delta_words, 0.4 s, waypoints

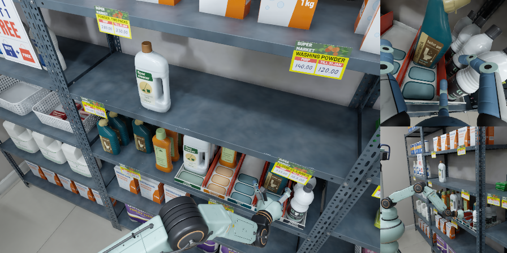R 353 954 608, 57 26 78, 81 0 -59, 108, tips 0 -103 135, 36 21 147, -36 20 146. Base. Camera 1071, 0 69 72, 100 0 0

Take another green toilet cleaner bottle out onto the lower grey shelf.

R right 52 down 5 away 77 close 1t500500500i500500500m500500500 B500500500
